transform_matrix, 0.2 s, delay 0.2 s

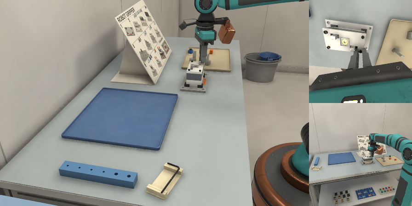R 570 124 91, 0 0 -100, 55 -84 0, 12. Camera 254 1189 495, 39 -78 -48, -90 -44 -2
matrix: 0.836 0.548 0.001 0.570 0.548 -0.836 0.004 0.124 0.003 -0.003 -1.000 0.091; gripper: 0.012

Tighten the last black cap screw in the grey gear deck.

matrix: 0.398 0.917 -0.001 0.570 0.917 -0.398 0.003 0.123 0.003 -0.002 -1.000 0.108
